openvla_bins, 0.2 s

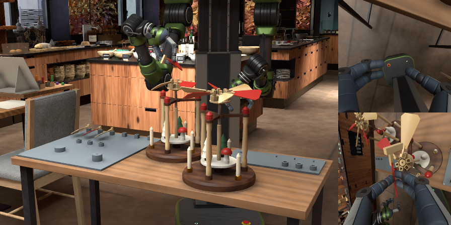R 9 -208 1801, 47 85 -23, -76 52 38, 0, tips 0 -8 144, 12 5 146, -12 6 146. L 313 -1 2067, -8 99 7, -96 -9 28, 40, tips 0 29 129, 12 -28 131, -12 -28 130. Base. Camera 539, -1 -98 -21

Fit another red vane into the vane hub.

145 134 141 149 126 86 0 128 128 128 128 128 128 128 128 128 128 128 128 128 128 128 81 128 128 128 128 128 128 128 128 128 128 128 128
